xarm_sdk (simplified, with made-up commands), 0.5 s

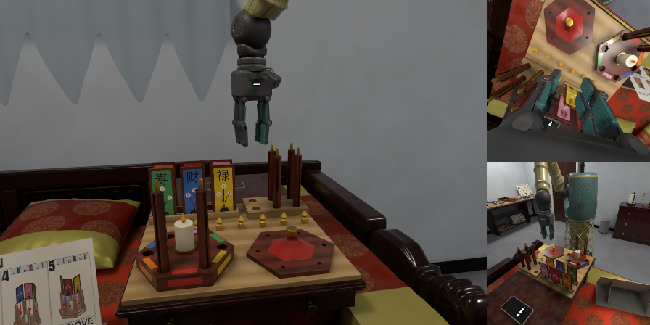R 757 -210 477, 0 0 -100, 20 98 0, 38. Base. Camera 166 191 599, 82 -52 -25, -54 -84 -1
arm.set_servo_cartesian([757.2, -210.3, 476.6, 179.8, -0.1, 168.7])
arm.set_gripper_position(288)
base.move(0.0, 0.0, 0.0)

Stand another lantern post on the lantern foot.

arm.set_servo_cartesian([795.1, -313.4, 464.2, 180.2, 0.0, 174.6])
base.move(0.2, 0.0, 0.0)
